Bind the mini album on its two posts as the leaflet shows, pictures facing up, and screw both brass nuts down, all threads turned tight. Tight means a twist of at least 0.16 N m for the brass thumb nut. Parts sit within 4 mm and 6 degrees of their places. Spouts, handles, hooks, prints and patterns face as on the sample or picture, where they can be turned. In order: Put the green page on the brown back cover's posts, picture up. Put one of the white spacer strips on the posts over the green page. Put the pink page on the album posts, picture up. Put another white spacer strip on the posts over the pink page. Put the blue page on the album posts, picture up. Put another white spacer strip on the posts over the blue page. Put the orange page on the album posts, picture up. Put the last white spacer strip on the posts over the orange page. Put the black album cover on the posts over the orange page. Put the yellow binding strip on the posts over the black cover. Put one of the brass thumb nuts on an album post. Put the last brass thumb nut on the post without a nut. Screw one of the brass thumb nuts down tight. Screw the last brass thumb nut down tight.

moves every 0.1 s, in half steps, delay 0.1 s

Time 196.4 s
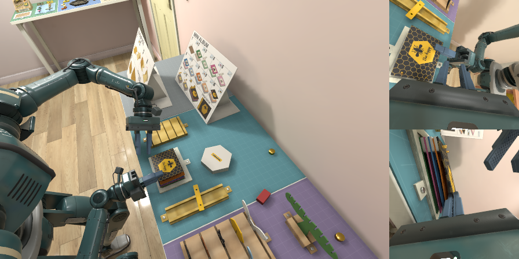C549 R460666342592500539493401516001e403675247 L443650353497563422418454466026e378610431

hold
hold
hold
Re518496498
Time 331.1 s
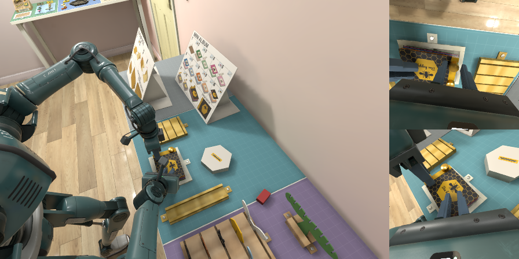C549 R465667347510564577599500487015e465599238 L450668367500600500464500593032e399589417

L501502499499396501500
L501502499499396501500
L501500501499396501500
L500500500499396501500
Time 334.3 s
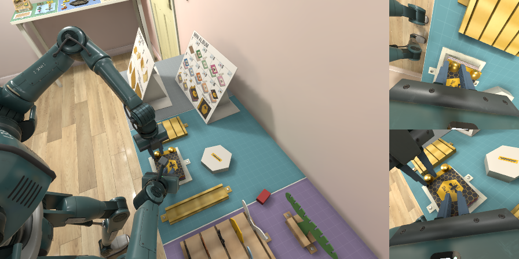C549 R465667347510564577599500487015e465599238 L450668366500600500587500549023e402572407

L501500501500500500493
hold
L501500501500508500500
L501502501500524500500
L501502501500550500500
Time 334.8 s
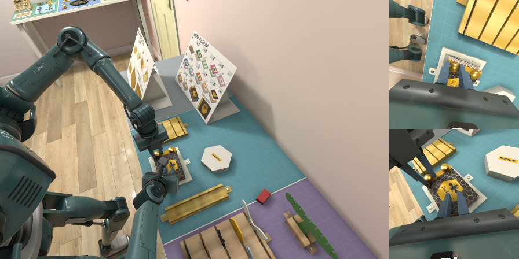C549 R465667347510564577599500487015e465599238 L450668366500600500589500545022e402573407

L501502501500578500500
L501502501500596500500e499514510
L501502501501604499500
L501502501500604497500
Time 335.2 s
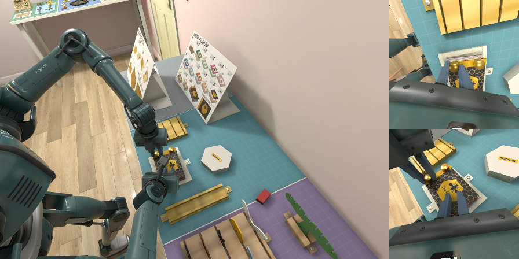C549 R465667347510564576599500487015e465599238 L450668366500600500599500488022e401575409

L501502501500606497500
L501502501500606497500
L501502501500604497500
L501502501499604499500e497508506
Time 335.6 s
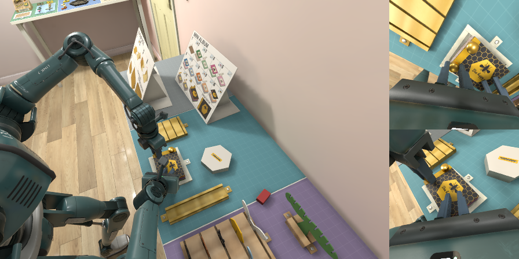C549 R465667347510564577599500487015e465599238 L450668366500600500563500422022e401579412

L501502501499606499500
L501502501500604497500
L501502501500604497500
L501502501500604500500
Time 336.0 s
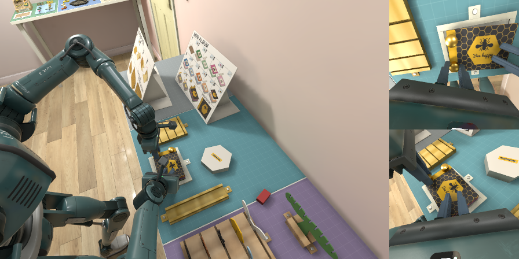C549 R465667347510564577599500487015e465599238 L450668366500600500491500400022e400581413

L501502501500606500500
L501502501501606499500
L501502501501604499500e499508504
L501502501501604499500
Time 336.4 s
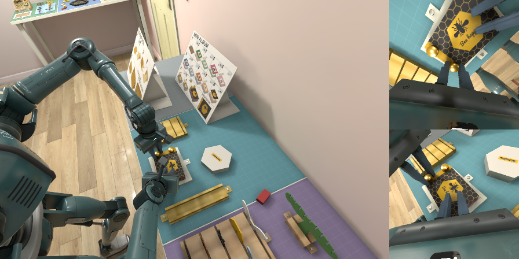C549 R465667347510564577599500487015e465599238 L450668366500600500424500435022e400585415

L501502501500606497500
L501502501500606497500e497504503
L501502501501604499500
L501502501501604499500
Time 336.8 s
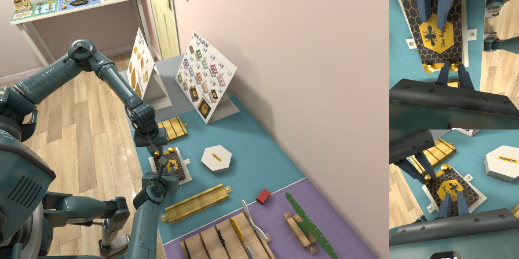C549 R465667347510563577599500487015e465599238 L450668366500600500400500507022e400587416

L501502501500604497500
L501502501500606497500
L501502501501606499500e500502500
L501502501500606500500
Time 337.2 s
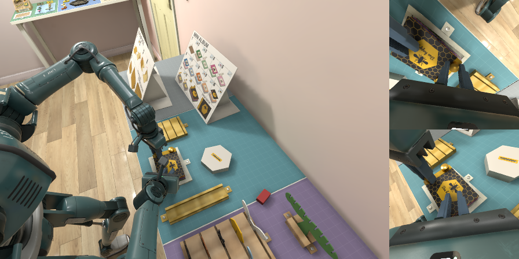C549 R465667347510564577599500487015e465599238 L450669366500600500433500574022e400589416

L501502501500604500500
L501502501501604499500
L501502501500604497500
L501502501500596500500e499500501
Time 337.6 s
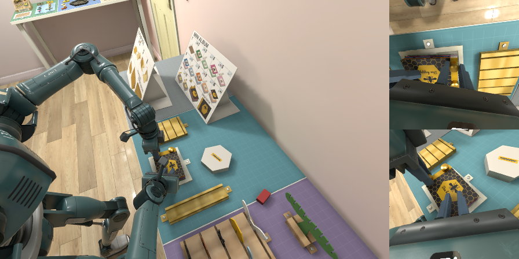C549 R465667347510564577599500487015e465599238 L450669366500600500504500600022e399590417

L500502503500582500500
L503502503500558500500
L502502504500528500500
hold
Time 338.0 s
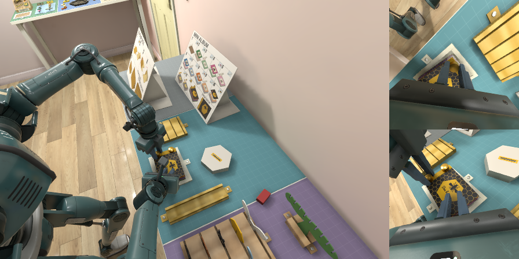C549 R465667347510564577599500487015e465599238 L450669366500600500553500585022e399591417

hold
L501502501500498500510
hold
hold
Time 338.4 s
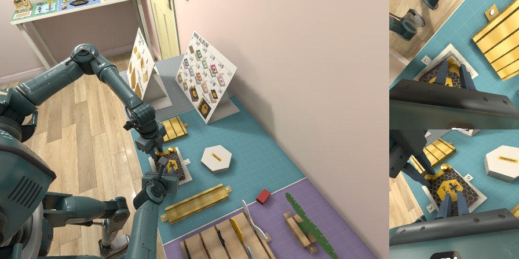C549 R465667347510564577599500487015e465599238 L450669367500600500554500584032e399591417

L500500500
L500500500500498500500
L500498500500484500500
L500498500500466500500
L500498500500436500500
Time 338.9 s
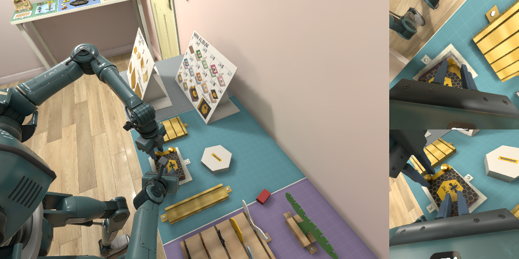C549 R465667347510564577599500487015e465599238 L450669367500600500550500587032e399591417

L501500501500410500500
L503500500499398501500e504492496
L501500499499394501500
L500500500499394501500
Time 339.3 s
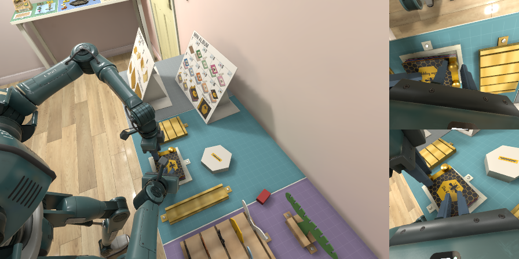C549 R465667347510564576599500487015e465599238 L450668367500600500493500600032e399590417

L500502500499396501500e501490496
L501500501501396501500
L501500499501396501500
L500502500499394501500
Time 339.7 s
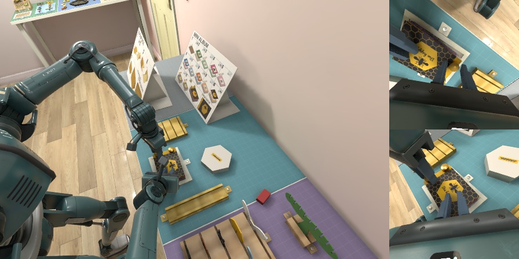C549 R465667347510563577599500487015e465599238 L450668367500600500426500567032e400588416

L500500500497394500500
L501500501500394500500e500488497
L500500500501396501500
L500500500499396501500
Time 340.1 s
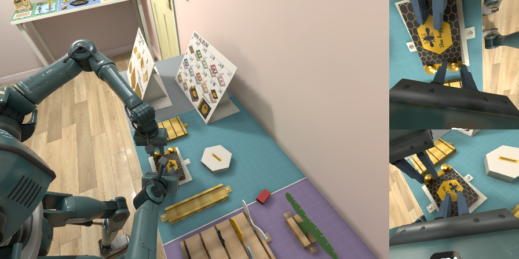C549 R465667347510564577599500487015e465599238 L450668367500600500400500495032e400586416

L500502500499394501500
L501500501500394500500e501484493
L501500499500396500500
L500500500499396501500
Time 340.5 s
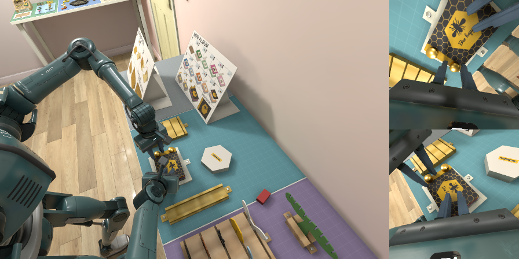C549 R465667347510564577599500487015e465599238 L450668367500600500432500427032e400584415

L500502500499396501500
L501500501500394500500
L500500500501394501500e504482490
L500500500499396501500
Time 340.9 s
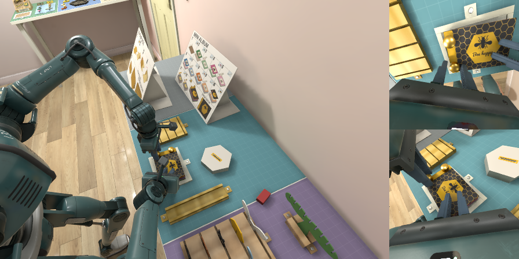C549 R465667347510564577599500487015e465599238 L450668367501600500502500400032e400582414

L501502499499396501500
L500502500499396501500
L500500500499396501500e504480487
L500500500500394503500
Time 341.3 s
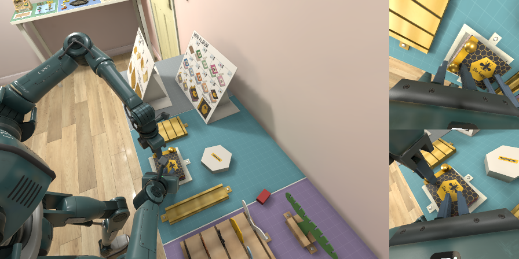C549 R465667347510564577599500487015e465599238 L450668367500600500571500430032e401579412

L501500501501394501500
L501502501500396500500
L500500500499398501500
L500500500499410501500
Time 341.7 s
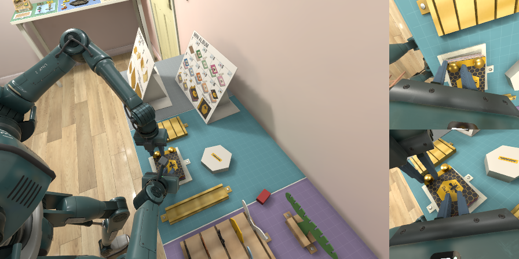C549 R465667347510564577599500487015e465599238 L450668367500600500600500499032e401575409

L501500499500428500500
L500500500500458500500
hold
hold
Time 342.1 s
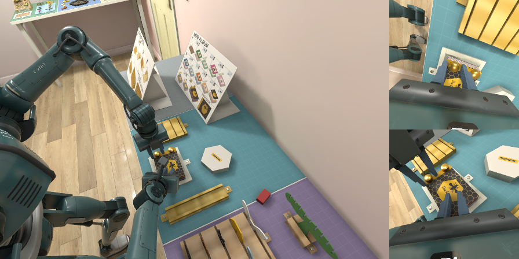C549 R465667347510564577599500487015e465599238 L450668367500600500587500549032e402572407

hold
L501502499500500500486
hold
hold
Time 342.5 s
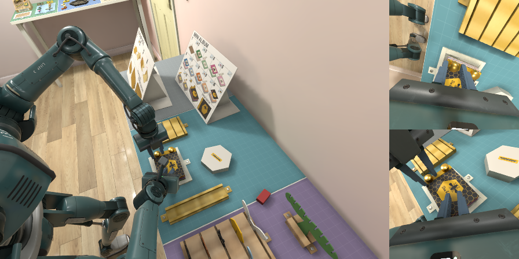C549 R465667347510564577599500487015e465599238 L450668366500600500586500550025e402572407

hold
L501502501500504500500
L501504501500516500493
L501504501500534500504
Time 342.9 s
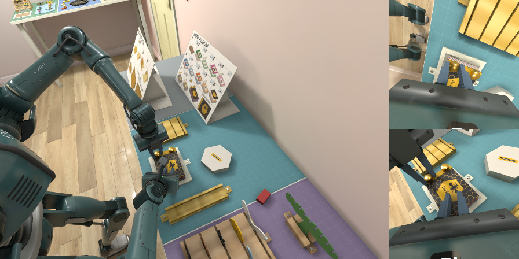C549 R465667347510564577599500487015e465599238 L450668366500600500588500548022e402572407

L501504501500562500500
L501504501500586500500
L501504501501600499500
L501504501501602499500e499514507
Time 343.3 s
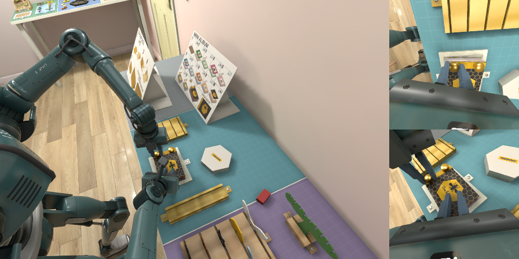C549 R465667347510564577599500487015e465599238 L450668366500600500600500501022e401575409

L501504501501602499500
L501504501500602497500
L503504500500602497500
L503504500500604497500
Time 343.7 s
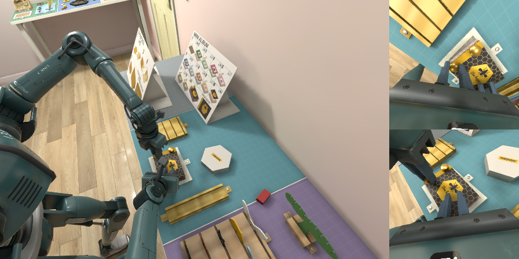C549 R465667347510564577599500487015e465599238 L450668366500600500575500433022e401578411

L503504500501604499500
L503504500500602500500e500512506
L503504500499602499500
L503504500499602499500
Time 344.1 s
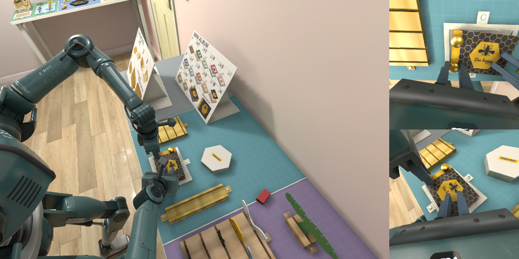C549 R465667347510564576599500487015e465599238 L450668366500600500510500400022e401581413

L503504500500604497500
L503504500500600497500e499510504
L503504500500588500500
L503504500500572500500
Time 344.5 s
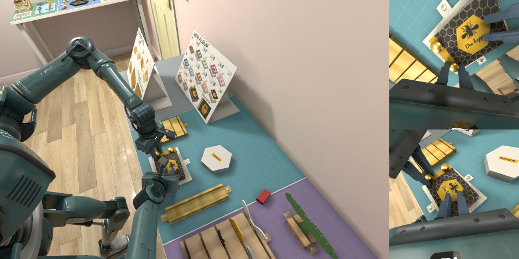C549 R465667347510564577599500487015e465599238 L450669366500600500442500419022e400584414

L503504500500544500500
hold
hold
hold
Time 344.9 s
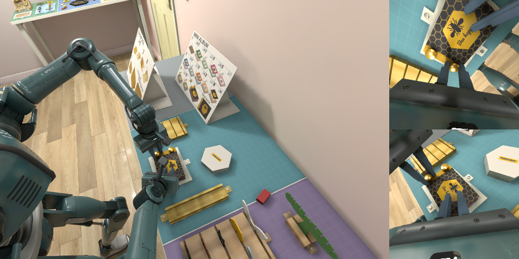C549 R465667347510564577599500487015e465599238 L450669366499600500423500436022e400585415

L503504500499528499500
L503504500500556497500
L503504500501580499500e501502499
L503504500501594499500
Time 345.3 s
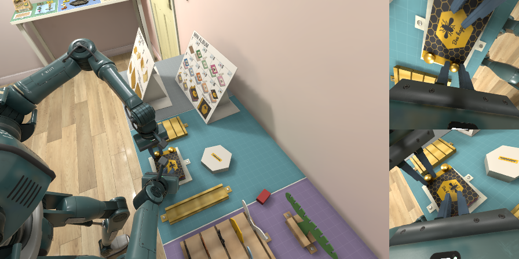C549 R465667347510564577599500487015e465599238 L450669366500600500409500458022e400586415

L503504500500602500500
L501504501499600499500
L503504503500590497500
L503504503501572499500
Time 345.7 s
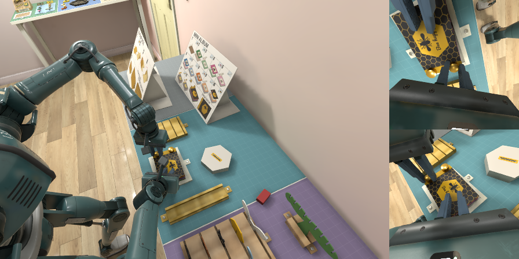C549 R465667347510564577599500487015e465599238 L450669366500600499404500527022e400587416

L501504501500542500500
L501504501500516500500
hold
hold
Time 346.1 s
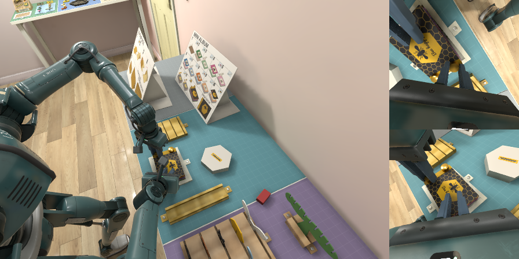C549 R465667347510564577599500487015e465599238 L450669366500600500413500550022e399588416

L501504501501548499500e503498497
L501504501501594499500
L501504501501612499500
L501504501500606500500
